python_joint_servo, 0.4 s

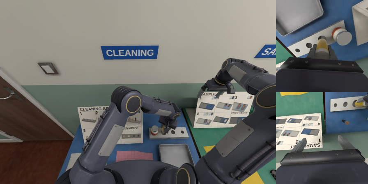R joints 18 22 -7 74 -14 72 -22, 483 -460 323, 8 0 -100, 0 100 0, 110. L joints -44 71 11 77 -31 50 42, 380 -207 104, 3 -2 -100, 51 86 0, 37. Torso joints 589. Base. Camera 54 -5 805, 70 -2 -71, -2 -100 0
right.servo_j([0.318, 0.385, -0.119, 1.288, -0.250, 1.254, -0.390])
right.gripper.move(0.110)
left.servo_j([-0.762, 1.236, 0.184, 1.346, -0.549, 0.880, 0.726])
left.gripper.move(0.037)
torso.move(0.589)
base.move(0.000, 0.000, 0.000)

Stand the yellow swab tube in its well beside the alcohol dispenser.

left.servo_j([-0.761, 1.293, 0.161, 1.350, -0.564, 0.818, 0.739])
left.gripper.move(0.028)
